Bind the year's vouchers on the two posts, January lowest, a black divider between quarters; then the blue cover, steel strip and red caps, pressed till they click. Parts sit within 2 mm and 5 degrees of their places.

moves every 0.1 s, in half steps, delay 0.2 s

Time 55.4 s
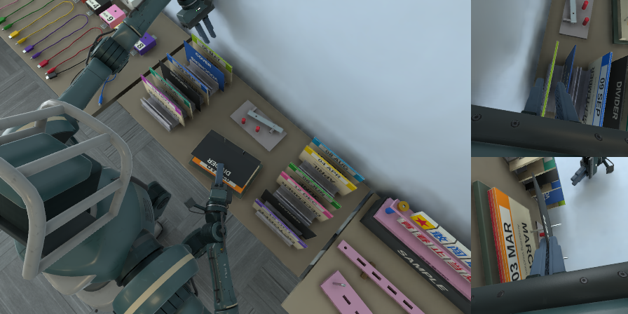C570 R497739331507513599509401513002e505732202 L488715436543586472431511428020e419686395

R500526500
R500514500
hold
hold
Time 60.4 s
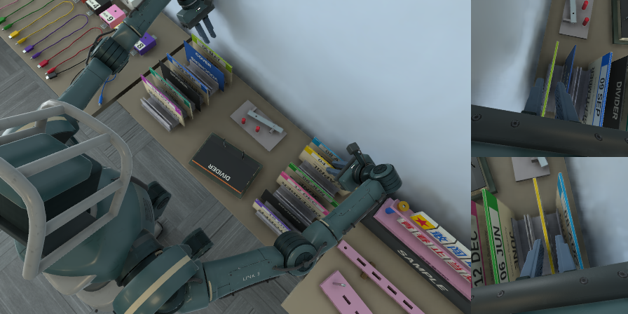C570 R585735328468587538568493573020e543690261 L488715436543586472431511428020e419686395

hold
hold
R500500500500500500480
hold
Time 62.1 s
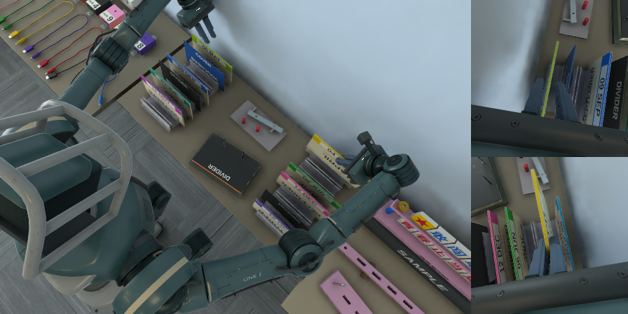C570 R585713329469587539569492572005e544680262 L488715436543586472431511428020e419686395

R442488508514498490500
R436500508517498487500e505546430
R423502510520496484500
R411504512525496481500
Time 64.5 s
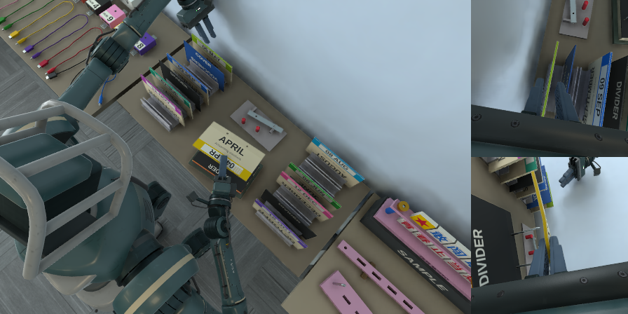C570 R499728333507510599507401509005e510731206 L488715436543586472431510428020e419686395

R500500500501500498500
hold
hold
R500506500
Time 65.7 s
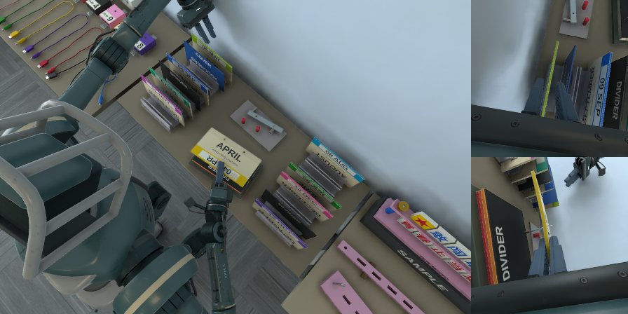C570 R497735331508510599507401509005e503734202 L488715436543586472431511428020e419686395

hold
hold
hold
R501508498 L502510501
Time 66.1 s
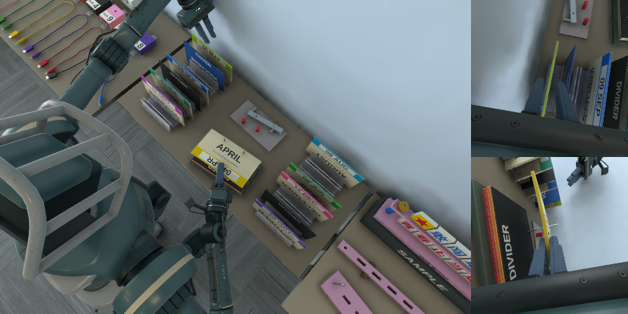C570 R497737331508510599507401509005e501734202 L488715436543586472431511428020e419686395

R501520498 L502524501
R500532500 L500546500
R502538501498500499515 L500560500
R500536500 L500570500
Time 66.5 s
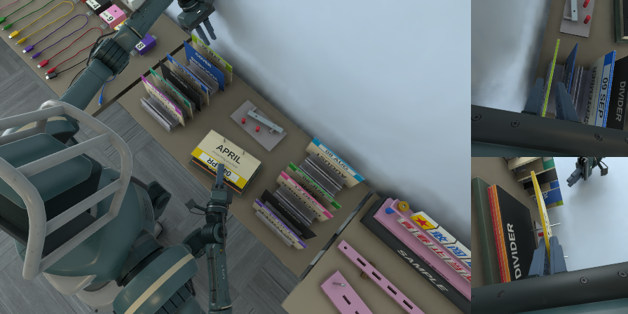C570 R497740331507510599507401509005e500735202 L489719436543586472431510428020e419687395

R500526500 L500568500
R500512500 L500552500
L500532500
L500516500
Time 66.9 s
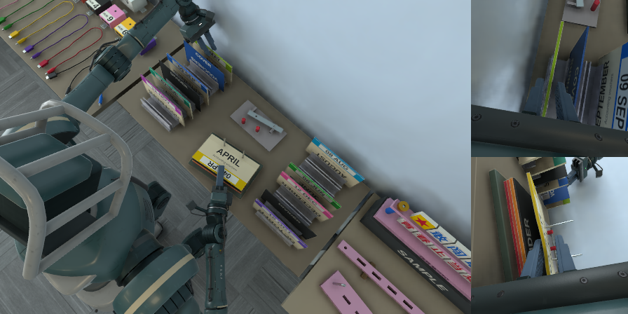C570 R497747331507511599507401510020e495737202 L488733436543586471431510428020e418694393

R500500500
hold
L500498500502500501480
hold
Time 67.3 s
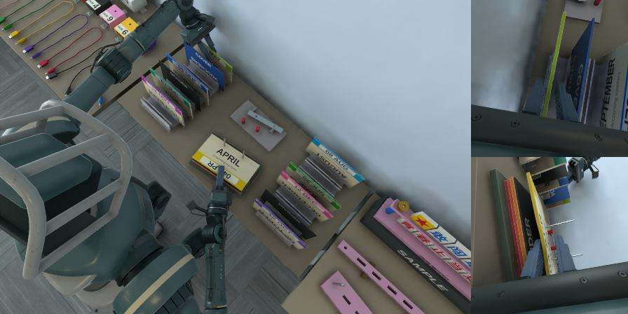C570 R497747331507511599507401510020e495737202 L489736436543586472431510428020e418695393

hold
hold
hold
hold
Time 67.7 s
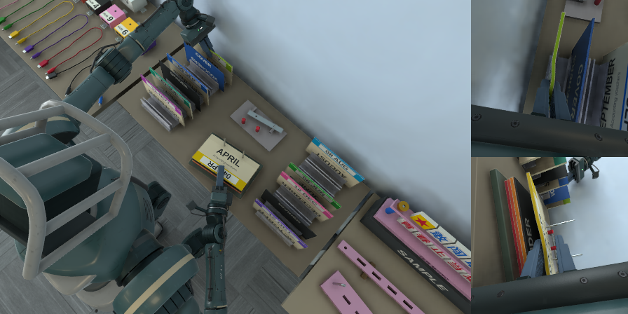C570 R497747331507511599507401510020e495737202 L489736436542586472431511429005e418696393

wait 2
R493500489 L500486500
R485500476 L500466500
R474500464 L500438500501500498500
R472500459 L500418500
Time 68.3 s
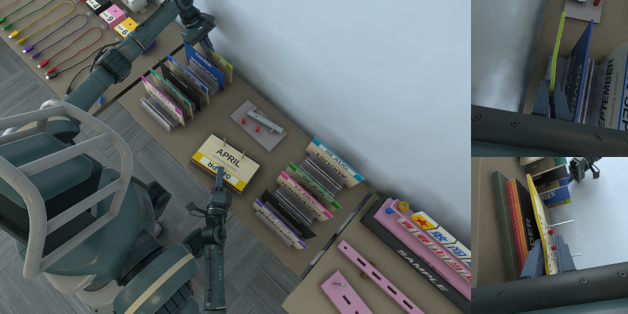C570 R496747330507511599507401510020e494737201 L488735436542586472431511429005e418695393

R479498470499502502500 L500406500e504450512
R491496484496502505500 L501404498
R501484498488502511500e557482500 L501414492
R506474506480502516500 L502430482503500497500
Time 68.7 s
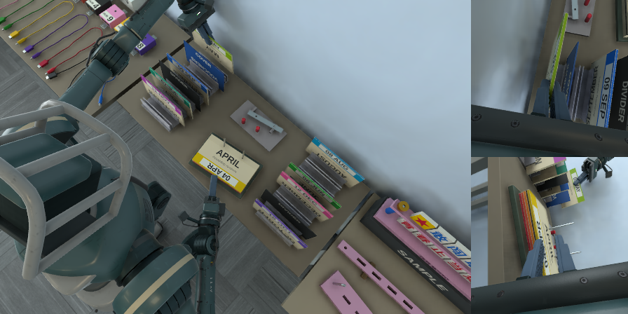C570 R491747322508511599508401511020e487734193 L488717436543586472431511429005e418689395

R513470513477502518500 L506456464506498494500
R515474518477502520500 L503482448510498491500
R519474525477502520500 L503496435513498487500
R524470535475502519500 L504500425518498485500
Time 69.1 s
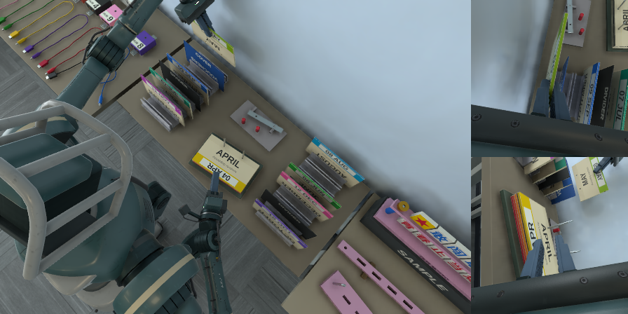C570 R493741324507526596520405524020e503729196 L489704430545586476432516428005e416686396

R531466540474504521500 L505504415521498482500e443562494
R542458539473504523500 L504506406523498480500e442556491
R554454535471502524500 L505508398524498479500
R573456522471502524500 L507508397525498477500
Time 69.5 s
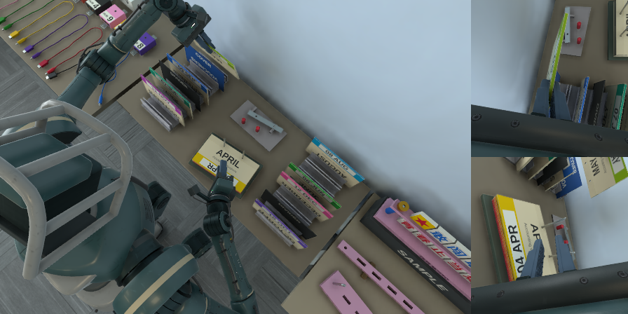C570 R499735332504545589534416541020e519726211 L490704413556582490436534431005e404701395

R590462507470504526500 L507510397527498477500
R596472490470504526500 L507510397527498477500
R596482477470502526500 L508512395527498477500
R595488469470502526500 L509514398527498477500
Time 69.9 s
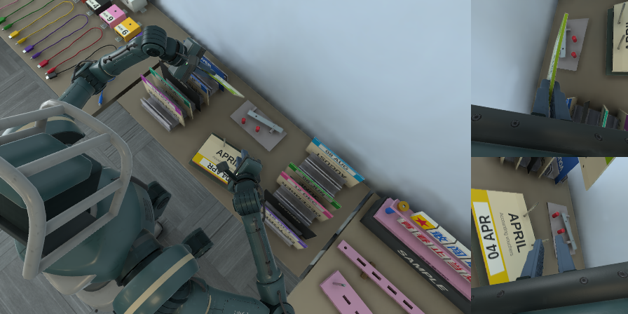C570 R516726335496564577549434557020e534716223 L491706391568573506445557439005e395712392

R593488462471504524500 L510514400526498479500
R594488458471504524500 L510516400526498479500
R592488459470504526500 L510516402527496477500
R594486460470504526500 L512518403527496477500e531550451
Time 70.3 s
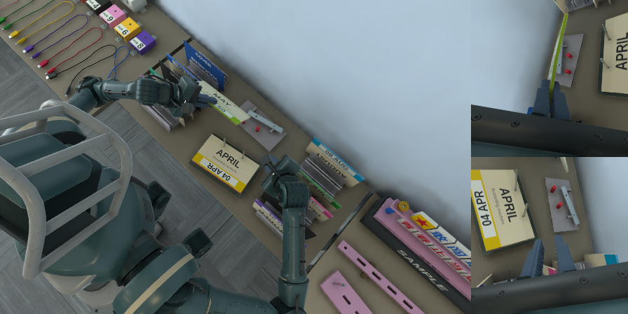C570 R537724328485578560560459568020e539705224 L493710368579558521457576451005e395721386

R594486460471504524500 L512518403527498477500e531558432
R594486460471504522500 L513520405527498477500e522566417
R587486462475502519500 L513526411527496477500e512556420
R567486470483502513500 L510534425527496477500e493544434
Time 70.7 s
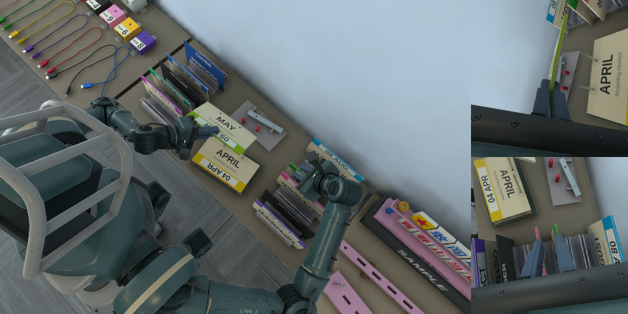C570 R558721320470585543567487573020e543699231 L495714347586539532472590466005e402733374

R545488479489502507500 L507542441527496477500e470540437
R523494489 L504542463523498480500e462528458
L499538483518498485500e466512482
R500502500498500499500 L499528496510500491500e480502497
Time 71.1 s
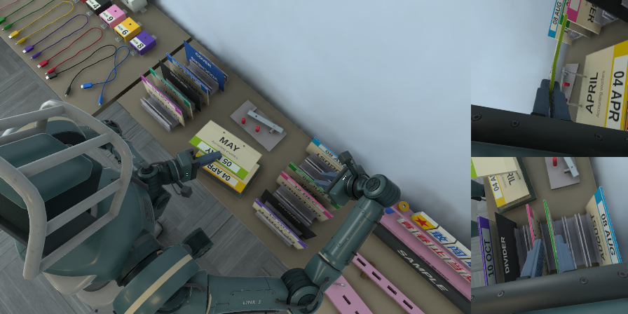C570 R570717314463586533568501573020e545693240 L498722332590518540488598484005e401744358

L500516500e489500501
L499506502503500499500e497498501
hold
hold
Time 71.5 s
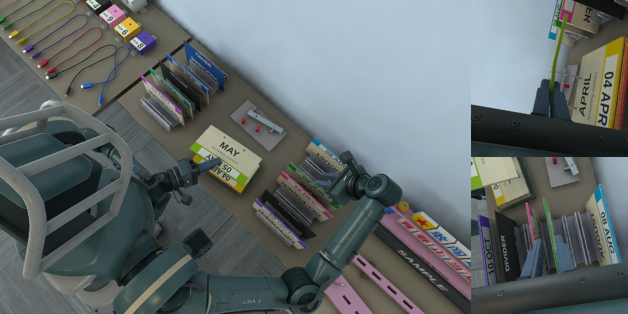C570 R571717314463587533568502573020e546692240 L498727330591510541494599490005e395745356

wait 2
R497500501 L497500503 B500497501
R492500504500502500500 L492500506 B501494502
R490500505 L489500507 B501492503
R487500506 L488498511 B501490503
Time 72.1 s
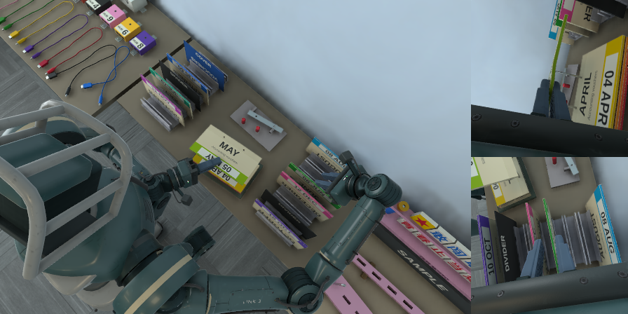C570 R571717314463587533568502573020e546692240 L497727331590509542494599491005e395745356

R484500509 L485498512500502500500 B501488504
R482500509500502500500 L483500513 B501486504
R480500508 L483500513 B502485504
R480500508500502500500 L482500515 B502485505
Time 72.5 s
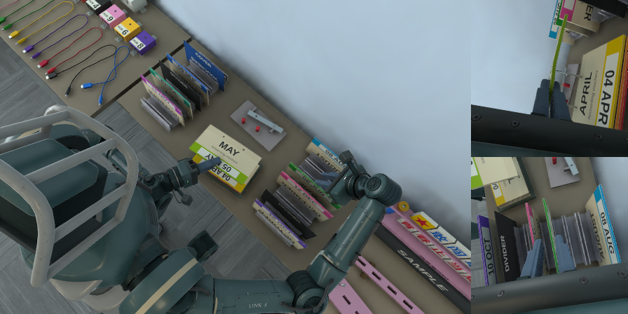C570 R571717314463587533568502573020e549693238 L497727331590510542494599491005e394744355

R482500509500502500500 L483500513500502500500e478486520 B501486505
R482500511 L483500513e478486522 B501487505
R482498509500502500500 L484498511501502498500e480488516 B501488504
R487500508 L488498511 B501489503
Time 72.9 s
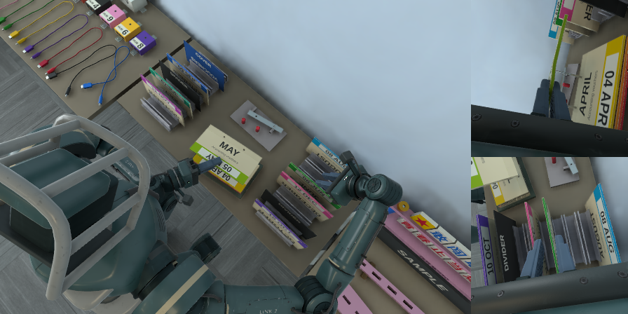C570 R571718314463587532568502573020e554694235 L498727331590510542494599490005e393742354

R490500505 L489500507 B501492502
R492500504 L492500506 B501494502
R495500503
hold
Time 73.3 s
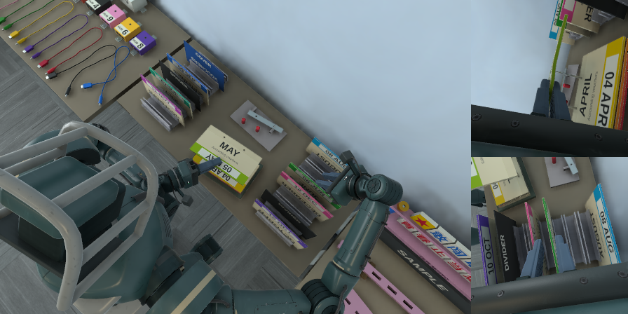C570 R571717314463587532568502573020e558695233 L498727330590509542494599490005e392740353

hold
hold
L500500500
hold
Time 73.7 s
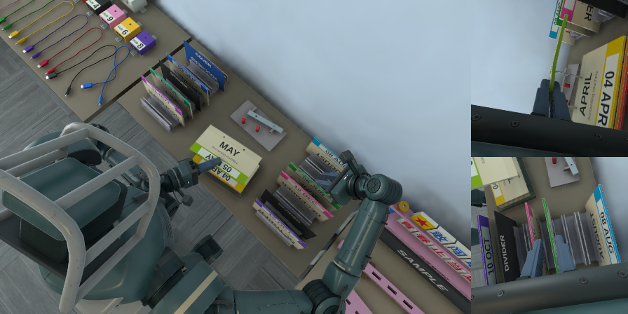C570 R571717314463587532568502573020e559695233 L498727331590509543494599490005e391740353

hold
L500506500
L500514500500502500500e487504489
L500520500e480506483
L500524500e482506484
L500524500e485506482
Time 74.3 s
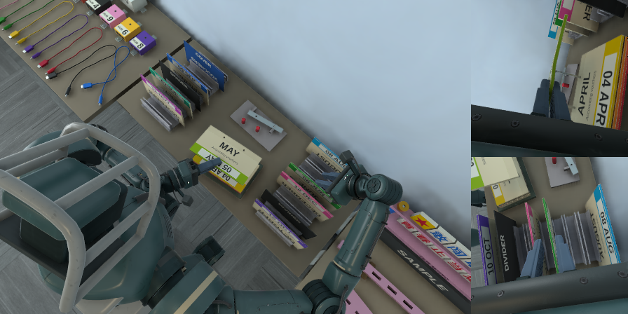C570 R571717314463587532568502573020e559695233 L498729330590509542494599490005e390740352

L500524500e485508482
L500520500e485506482
L500516500e487506483
L500510500
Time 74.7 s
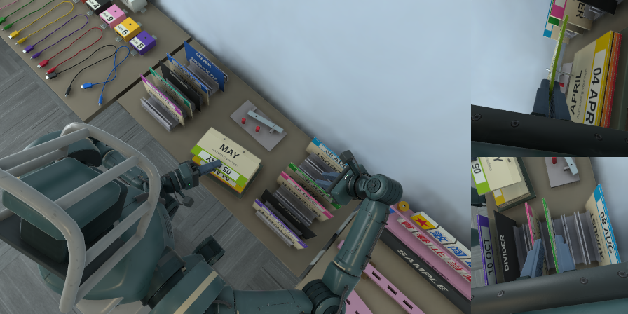C570 R571717314463587532568502573020e559695233 L498734331590509542494599490005e386742348

hold
hold
hold
R500510500 L500506500e494502492
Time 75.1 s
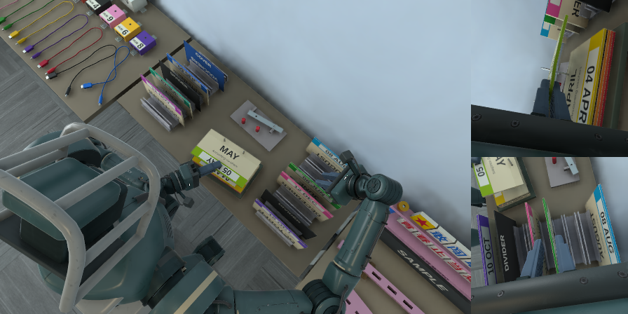C570 R571717314463587532568502573020e559695233 L498736331590509542494599490005e385743346

R498524499502502501500 L500516500e489506484
R501546498 L501528498e484508473
R503562499 L500536500499500502515e481508468
R500570500 L498532499
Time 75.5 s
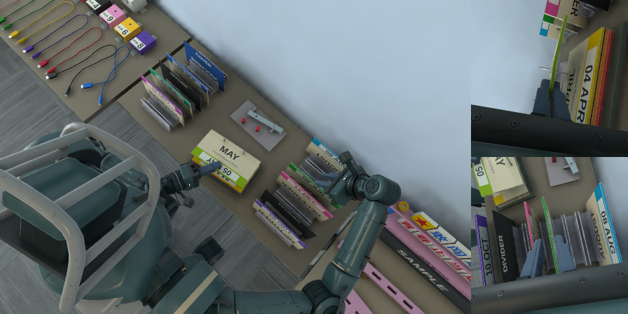C570 R571720314463587533568502573020e558696232 L498738331590509542494599490005e384743345

R500566500 L498522499
R500552500 L500512500
R500534500 L500504500
R500514500
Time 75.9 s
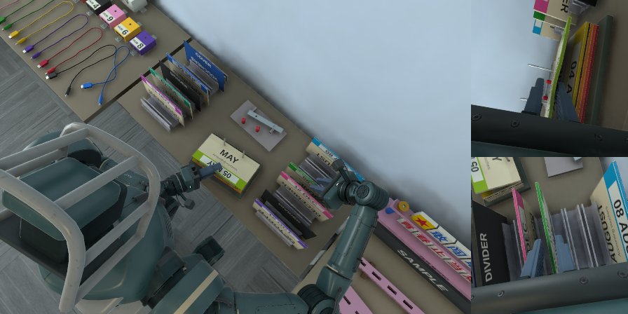C570 R571734313463587533569502573020e557702230 L498744331590510542494599490020e381744340

R500504500
hold
R500500500498500499480
hold
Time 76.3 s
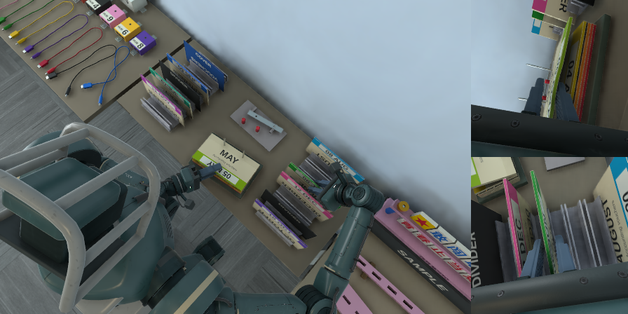C570 R571738313463587533569501573020e556703230 L498745331590510542494599490020e381744340

hold
hold
hold
hold
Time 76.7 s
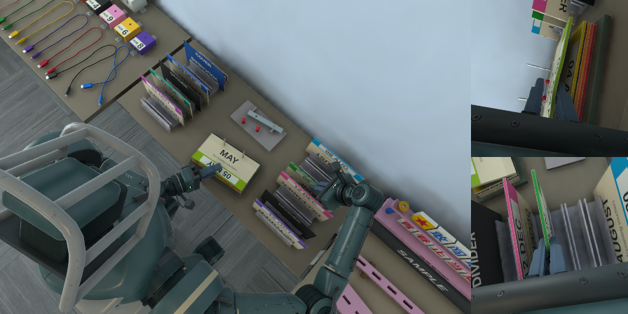C570 R571738313463587533569502573005e556703230 L498745331590510542494599490020e381744340

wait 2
L496500494500508500500
L490500486500516500500e474488508
L484500478500526500500e456484504
R500496500 L482500473500534500500e447478506
R500482500 L481500468500536500500e454474512
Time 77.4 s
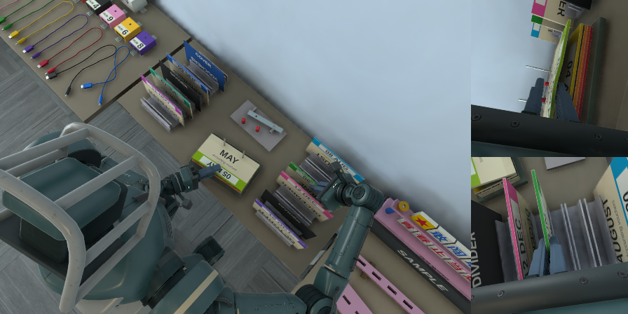C570 R571738313463587533569502573005e556703230 L497745329592510537493599490020e378743341

R500462500 L483500469500534500500e463476515
R500434500 L491496476500524500500e483484513
R498408499 L500490487497512503500e499492515
R498396499 L510474495490504509500e521496524
